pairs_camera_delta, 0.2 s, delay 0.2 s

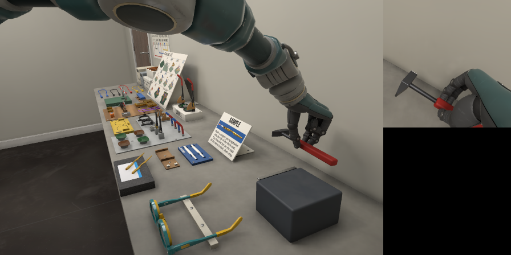R 268 34 632, 6 91 40, 95 -18 27, 11, tips 15 34 125, 23 60 125, 6 60 126, -10 42 56, -22 41 51. Base. Camera 382, -7 -93 -35

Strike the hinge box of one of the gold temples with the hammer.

position x=-4 y=-8 z=-3 rotation rx=-0.1 ry=-0.6 rz=+0.4 grip=-11 thumb thumb_x=+3 thumb_y=+25 thumb_z=-11 index index_x=-2 index_y=-12 index_z=-4 middle middle_x=+0 middle_y=-12 middle_z=-6 ring ring_x=+0 ring_y=+0 ring_z=+0 little little_x=+0 little_y=+0 little_z=+0 | base forward=+0 left=+0 turn_left=+0.0
